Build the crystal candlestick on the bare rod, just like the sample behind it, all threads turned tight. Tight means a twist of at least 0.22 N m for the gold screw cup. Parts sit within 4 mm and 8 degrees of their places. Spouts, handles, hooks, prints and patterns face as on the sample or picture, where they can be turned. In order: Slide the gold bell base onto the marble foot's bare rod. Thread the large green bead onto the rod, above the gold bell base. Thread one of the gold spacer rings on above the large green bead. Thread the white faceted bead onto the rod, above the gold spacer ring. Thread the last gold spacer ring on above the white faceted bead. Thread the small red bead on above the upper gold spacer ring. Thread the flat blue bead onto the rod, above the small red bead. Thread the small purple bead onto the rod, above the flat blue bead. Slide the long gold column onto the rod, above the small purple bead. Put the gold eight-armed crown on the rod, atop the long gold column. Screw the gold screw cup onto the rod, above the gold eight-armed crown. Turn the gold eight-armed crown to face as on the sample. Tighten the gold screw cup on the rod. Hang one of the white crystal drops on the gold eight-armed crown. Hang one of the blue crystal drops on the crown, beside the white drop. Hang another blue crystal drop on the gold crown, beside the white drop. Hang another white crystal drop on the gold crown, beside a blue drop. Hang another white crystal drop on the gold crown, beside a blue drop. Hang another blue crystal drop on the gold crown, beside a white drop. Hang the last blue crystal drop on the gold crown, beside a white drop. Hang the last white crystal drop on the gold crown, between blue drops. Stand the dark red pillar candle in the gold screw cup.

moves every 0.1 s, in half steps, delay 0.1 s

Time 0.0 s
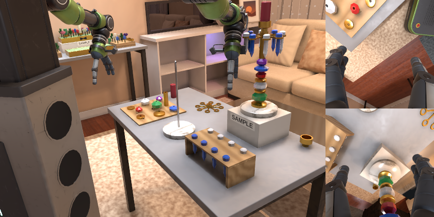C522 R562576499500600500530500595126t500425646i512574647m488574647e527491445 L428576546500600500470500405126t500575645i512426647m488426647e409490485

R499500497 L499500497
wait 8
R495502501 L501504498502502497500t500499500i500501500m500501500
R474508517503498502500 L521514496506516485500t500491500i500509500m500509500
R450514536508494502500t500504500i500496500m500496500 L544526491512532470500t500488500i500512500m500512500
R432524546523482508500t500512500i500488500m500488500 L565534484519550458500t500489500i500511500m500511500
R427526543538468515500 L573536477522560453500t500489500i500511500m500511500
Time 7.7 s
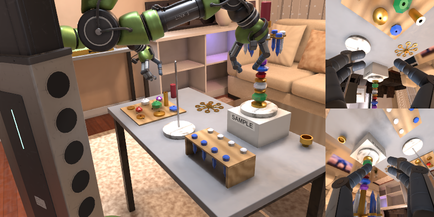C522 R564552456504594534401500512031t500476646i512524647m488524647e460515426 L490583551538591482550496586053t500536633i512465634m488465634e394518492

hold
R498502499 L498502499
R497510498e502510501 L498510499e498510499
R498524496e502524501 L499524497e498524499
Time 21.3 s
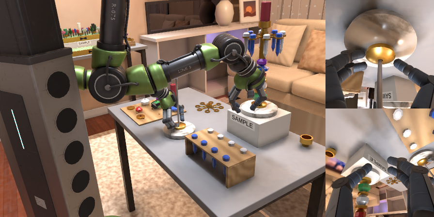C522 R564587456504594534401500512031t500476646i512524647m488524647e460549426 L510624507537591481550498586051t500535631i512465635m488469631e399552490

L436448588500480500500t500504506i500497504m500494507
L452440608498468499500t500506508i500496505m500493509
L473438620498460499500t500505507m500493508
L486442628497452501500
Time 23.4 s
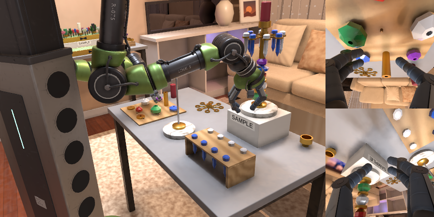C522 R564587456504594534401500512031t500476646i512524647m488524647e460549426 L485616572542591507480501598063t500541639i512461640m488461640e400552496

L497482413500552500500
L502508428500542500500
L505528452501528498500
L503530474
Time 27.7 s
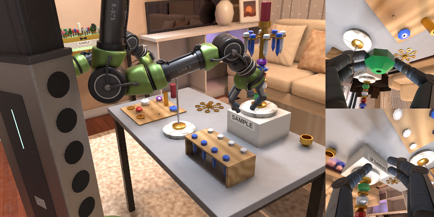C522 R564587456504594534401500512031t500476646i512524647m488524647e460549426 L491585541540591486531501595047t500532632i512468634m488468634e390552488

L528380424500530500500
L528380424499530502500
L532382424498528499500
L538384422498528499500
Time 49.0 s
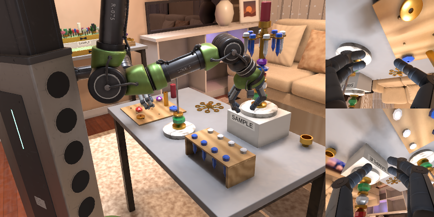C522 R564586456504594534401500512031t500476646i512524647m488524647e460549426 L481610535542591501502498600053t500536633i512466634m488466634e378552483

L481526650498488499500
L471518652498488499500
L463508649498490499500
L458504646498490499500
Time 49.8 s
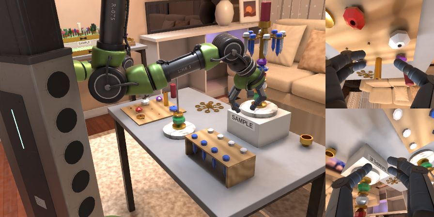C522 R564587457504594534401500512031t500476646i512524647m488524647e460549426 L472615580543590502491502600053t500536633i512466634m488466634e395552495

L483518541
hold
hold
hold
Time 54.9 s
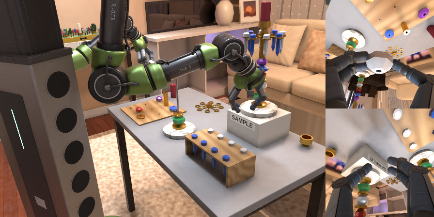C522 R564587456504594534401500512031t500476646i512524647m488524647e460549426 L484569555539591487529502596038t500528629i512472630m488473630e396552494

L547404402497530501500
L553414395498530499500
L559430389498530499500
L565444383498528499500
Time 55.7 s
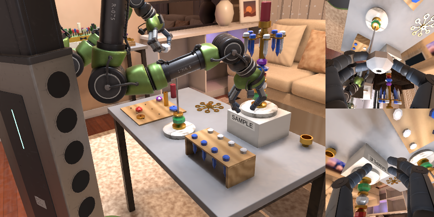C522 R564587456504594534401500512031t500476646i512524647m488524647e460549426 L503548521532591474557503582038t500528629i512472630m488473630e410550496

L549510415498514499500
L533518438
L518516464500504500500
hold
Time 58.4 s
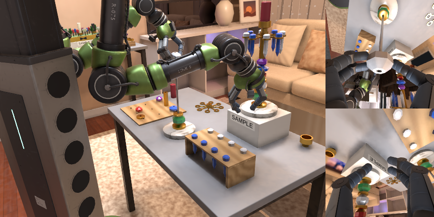C522 R564587456504594534401500512031t500476646i512524647m488524647e460549426 L511555507529592474562503579038t500528629i512473630m488474630e412550493

hold
hold
L497528498
L497558498
L497596498
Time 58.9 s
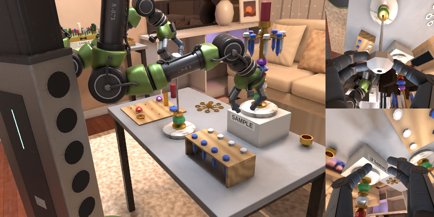C522 R564587456504594534401500512031t500476646i512524647m488524647e460549426 L511556507529592474562503579038t500528629i512473630m488474630e412550493

L498620499
L497638501500500500500
L497646501
L497648501
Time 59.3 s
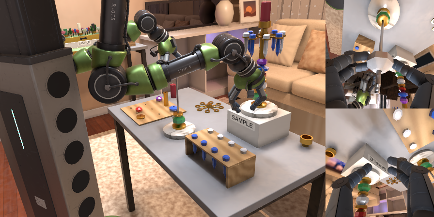C522 R564587456504594534401500512031t500476646i512524647m488524647e460549426 L511572507529592474562503579038t500528629i512473630m488474630e405551491

L498646499
L497634498
L498616499
L497590498
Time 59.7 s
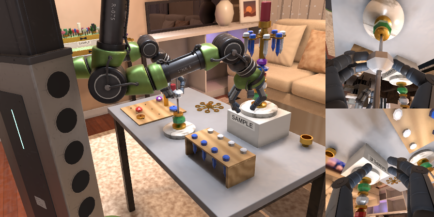C522 R564587456504594534401500512031t500476646i512524647m488524647e460549426 L511595507529592473562503579038t500528629i512473630m488474630e400552490

L497568498
L497548498
L498534499t500492497i500507498m500505499
L498520499t500497499i500503499m500502499
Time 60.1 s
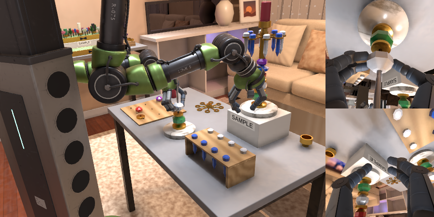C522 R564587456504594534401500512031t500476646i512524647m488524647e460549426 L511607506529592473562503579038t500528629i512473630m488474630e400552490

Lt500501500i500499500m500499500
Lt500502500i500498500m500498500
Lt500503500i500497500m500497500
Lt500504501i500496502m500496500
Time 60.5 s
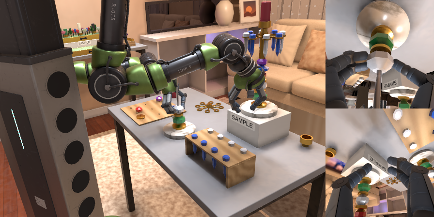C522 R564587456504594534401500512031t500476646i512524647m488524647e460549426 L511609506529592474562503579041t500530630i512471630m488472630e400552490

Lt500506504i500495505m500494504
Lt500504503i500496503
Li500498502m500497503
hold
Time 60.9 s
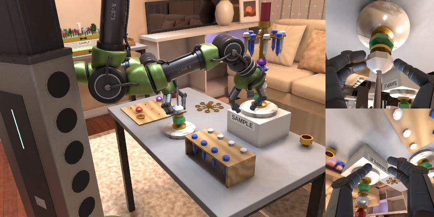C522 R564587456504594534401500512031t500476646i512524647m488524647e460549426 L511609506529592474562503579052t500536632i512466634m488466633e400552490

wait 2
L472494516
L444488533t500495497i500504497m500504497
L408486549501496498500i500505497
L382492552502492497500t500495497m500504497
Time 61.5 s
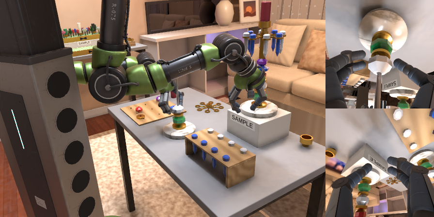C522 R564587456504594534401500512031t500476646i512524647m488524647e460549426 L507608509529592474562503579049t500534631i512467633m488467633e397552490

L362508543505486496500t500499500i500500499m500500499
L357524536505482496500t500495498i500504498m500504498
L375534546506480494500t500499500i500501500m500501500
L402536566506480494500i500501500m500501500
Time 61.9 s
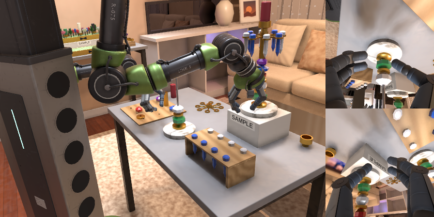C522 R564586456504594534401500512031t500476646i512524647m488524647e460549426 L486609517533592477556500583041t500529629i512471630m488471630e380552485

L434528596506478494500
L454522617506480494500
L452518620506480494500
L444518611506484494500
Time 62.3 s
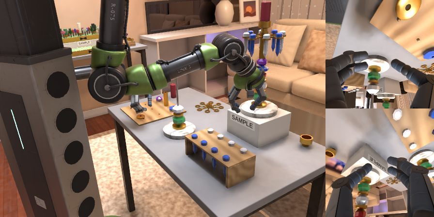C522 R564586456504594534401500512031t500476646i512524647m488524647e460549426 L476613531538591484546496589042t500530630i512471631m488471631e374551479

L443526583
L454530557
L471526530503496499500
L487516515
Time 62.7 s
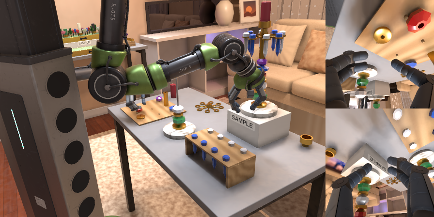C522 R564586456504594534401500512031t500476646i512524647m488524647e460549426 L468617545541590487541494591042t500530630i512471631m488471631e378551476

hold
hold
hold
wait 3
L501502498
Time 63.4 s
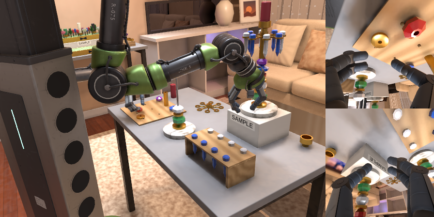C522 R564587456504594534401500512031t500476646i512524647m488524647e460549426 L467618546541590488540493591042t500530630i512471631m488471631e378551476

hold
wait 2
L498518499
L498534499
L498548499
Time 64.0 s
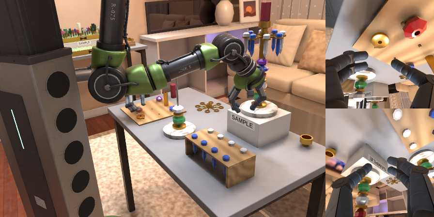C522 R564587456504594534401500512031t500476646i512524647m488524647e460549426 L467619546541590488540493591042t500530630i512471631m488471631e378551476

L498550499
L498546499
L498536499500500500500
L498528499
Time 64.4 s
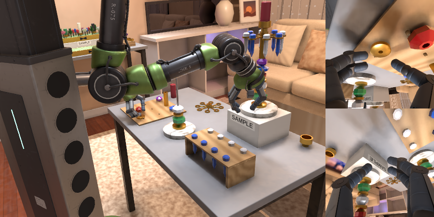C522 R564587456504594534401500512031t500476646i512524647m488524647e460549426 L467627546541590488540493591042t500530630i512471631m488471631e380551478

L498520499
L498514499
hold
hold
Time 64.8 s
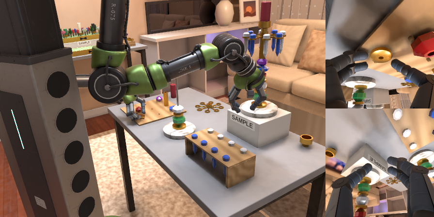C522 R564586456504594534401500512031t500476646i512524647m488524647e460549426 L467629546541590488540494591042t500530630i512471630m488471631e380551478

Lt500496500i500504500m500504500
Lt500488500i500512500m500512500
L500504500t500488500m500512500
Lt500499499i500501500m500501499
Lt500498498i500502499m500499499
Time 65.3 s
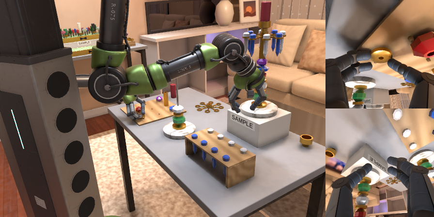C522 R564586456504594534401500512031t500476646i512524647m488524647e460549426 L467629546541590488540493591027t500523631i512476631m488481631e380551478

Lt500495496i500504498m500500499
Lt500492496i500505498m500503498
Lt500493496
Lt500493497i500506498m500503499
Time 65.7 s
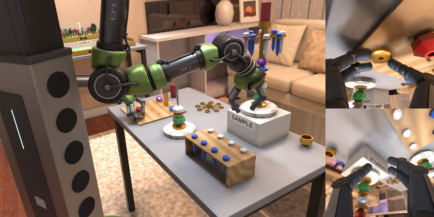C522 R564587456504594534401500512031t500476646i512524647m488524647e460549426 L467630546541590488540494591028t500523629i512476630m488480629e381552479

hold
Li500507498
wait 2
L499478497
L499450497
L503410495
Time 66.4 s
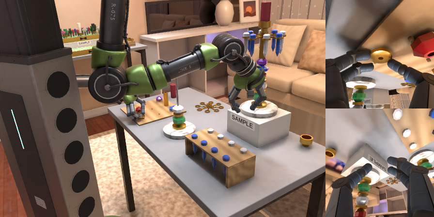C522 R564587456504594534401500512031t500476646i512524647m488524647e460549426 L467629546541590488540494591026t500523629i512476630m488482629e380551478

L509384489
L518366480
L527360469t500494498i500509497m500501500
L540364458
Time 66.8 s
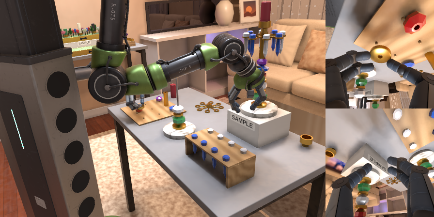C522 R564586456504594534401500512031t500476646i512524647m488524647e460549426 L468613545541590488540493591025t500522629i512475631m488482629e377551476

L550368448
L558374439
L563378435
L564380433
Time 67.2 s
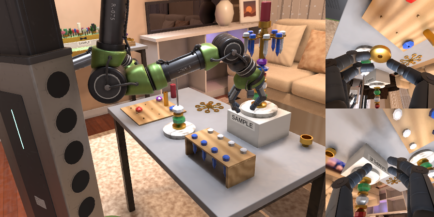C522 R564586456504594534401500512031t500476646i512524647m488524647e460549426 L475592537541591489540493591025t500521629i512475631m488483628e375551478

L565380431
L568382430
L570384430
L576388431
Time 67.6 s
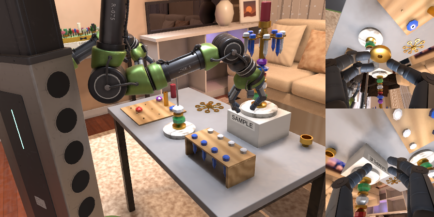C522 R564587456504594534401500512031t500476646i512524647m488524647e460549426 L486573527541590489540493591025t500521629i512475631m488483628e381552484

L581392431
L586396430
L589406429
L586430434
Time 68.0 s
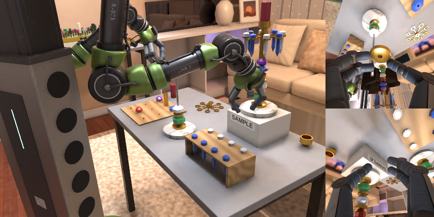C522 R564587456504594534401500512031t500476646i512524647m488524647e460549426 L498556516541590489540493591025t500521629i512475631m488483628e396552490

L574458443i500510496
L547496462
L524522479
L507530492
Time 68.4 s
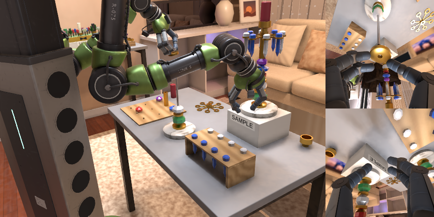C522 R564587456504594534401500512031t500476646i512524647m488524647e460549426 L511547507541590488540493591025t500521629i512475631m488483628e411550490

L499520497498500499500
hold
hold
hold
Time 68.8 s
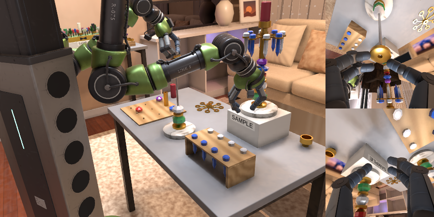C522 R564587456504594534401500512031t500476646i512524647m488524647e460549426 L512551506541590488540494591025t500521629i512475631m488483628e410550490

hold
L499488481
L501480459499500502500
L504484424
L506506402500500504500
